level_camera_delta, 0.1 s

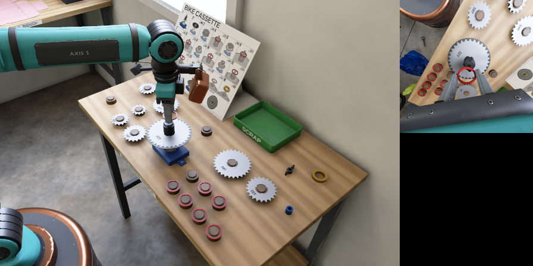R -85 613 734, 1 100 -1, 4 1 100, 41. Base. Camera 789, 0 69 73, 100 0 0

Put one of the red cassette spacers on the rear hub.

R493526511501500500490 B500500500
